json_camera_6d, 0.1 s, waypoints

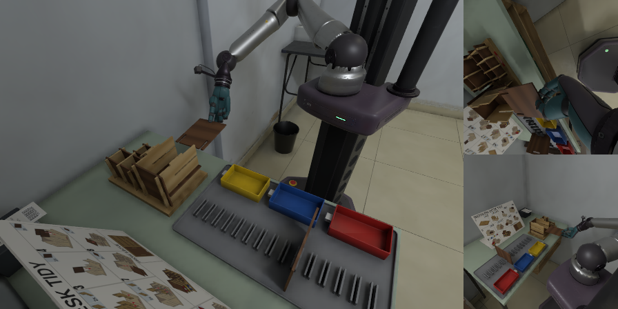R -74 -122 810, -16 76 -63, -6 63 78, 0, tips 18 47 120, 21 63 126, 3 60 125, -10 40 66, -21 39 59. Base. Camera 558, -5 -75 -66
{"arm": {"position": [-0.074, -0.122, 0.810], "rotation": [-0.986, -0.159, 0.054, -0.059, 0.627, 0.777], "gripper": 0.000, "thumb": [0.018, 0.047, 0.120], "index": [0.021, 0.063, 0.126], "middle": [0.003, 0.060, 0.125], "ring": [-0.010, 0.040, 0.066], "little": [-0.021, 0.039, 0.059]}, "base": [0.000, 0.000, 0.000]}

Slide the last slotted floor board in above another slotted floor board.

{"arm": {"position": [-0.076, -0.108, 0.816], "rotation": [-0.985, -0.160, 0.056, -0.057, 0.622, 0.781], "gripper": 0.000, "thumb": [0.017, 0.057, 0.116], "index": [0.020, 0.057, 0.125], "middle": [0.004, 0.056, 0.123], "ring": [-0.010, 0.040, 0.066], "little": [-0.021, 0.039, 0.059]}, "base": [0.000, 0.001, 0.000]}
